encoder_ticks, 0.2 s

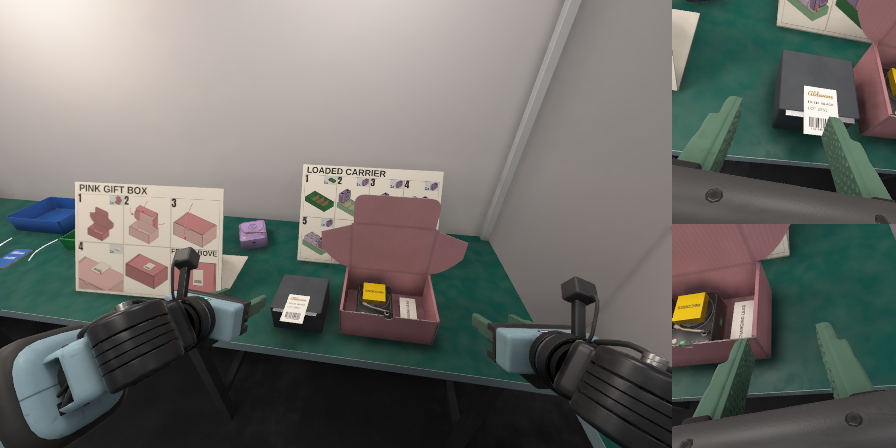R joints 72 55 -54 137 21 -80 -116, 516 -216 187, 82 9 -57, 10 -99 -1, 50. L joints 58 50 -39 138 20 -82 -126, 511 226 184, 81 -8 -58, -10 -99 0, 64. Torso joints 403. Base. Camera 203 11 568, 83 11 -55, 13 -99 0
2864,2671,1429,3607,2287,1143,727,50,2713,2617,1602,3616,2275,1113,610,64,403,0,0,2048

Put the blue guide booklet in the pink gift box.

2865,2670,1429,3607,2287,1140,727,50,2712,2619,1603,3617,2276,1114,611,64,403,3,20,2048
